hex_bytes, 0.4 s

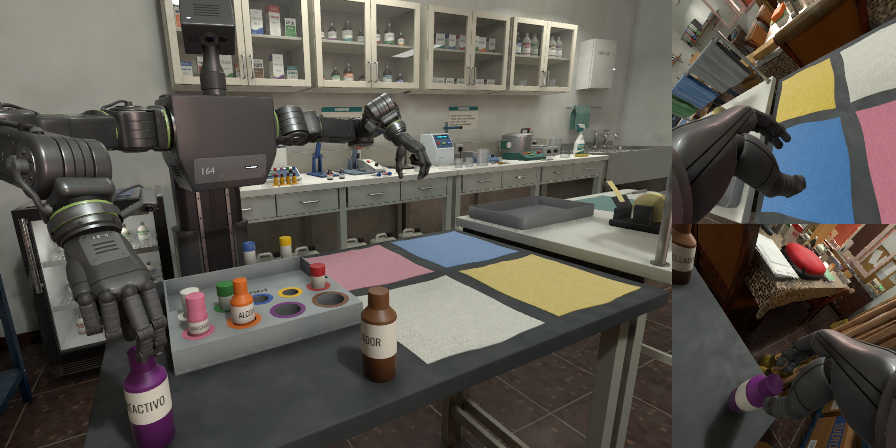R -214 202 351, 0 100 1, 73 1 -68, 39, tips 13 14 104, 20 65 105, 6 65 105, -8 34 55, -18 33 50. L 199 116 1013, 0 100 0, -84 0 55, 42, tips 12 -12 104, 20 -67 105, 5 -67 105, -9 -33 56, -18 -33 50. Base. Camera 327, -1 23 97, 100 4 0

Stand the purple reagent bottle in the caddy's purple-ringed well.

8048058737F17FF7FB8598008008008008008008008008008008008008008008008008008008008008007A8800800800800800800800800800800800800800800800800800800
